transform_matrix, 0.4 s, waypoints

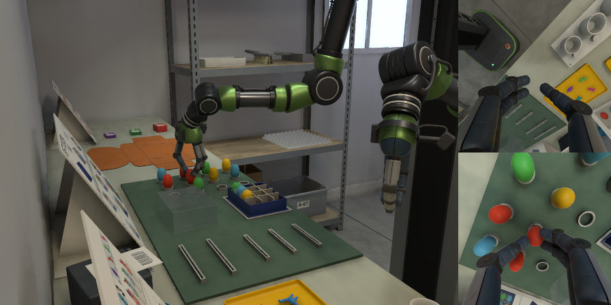R 532 -382 863, 0 0 -100, -62 78 0, 16, tips 0 -17 145, 12 16 147, -12 16 147. L 379 290 981, 0 0 -100, 77 64 0, 16, tips 0 17 146, 12 -16 146, -12 -16 146. Base. Camera 905 803 1266, -38 -88 -27, -92 40 -2
right matrix: -0.782 -0.623 0.000 0.532 -0.623 0.782 -0.001 -0.382 0.001 -0.001 -1.000 0.863; gripper: 0.016; thumb: 0.000 -0.017 0.145; index: 0.012 0.016 0.147; middle: -0.012 0.016 0.147
left matrix: -0.640 0.768 0.000 0.379 0.768 0.640 -0.004 0.290 -0.004 -0.003 -1.000 0.981; gripper: 0.016; thumb: 0.000 0.017 0.146; index: 0.012 -0.016 0.146; middle: -0.012 -0.016 0.146
base: 0.000 0.000 0.000

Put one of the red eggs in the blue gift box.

right matrix: -0.771 -0.637 0.001 0.519 -0.637 0.771 -0.002 -0.339 0.001 -0.002 -1.000 0.923; gripper: 0.001; thumb: 0.000 -0.009 0.142; index: 0.012 0.011 0.145; middle: -0.012 0.009 0.144
left matrix: -0.640 0.768 0.000 0.378 0.768 0.640 -0.005 0.290 -0.004 -0.003 -1.000 0.981; gripper: 0.015
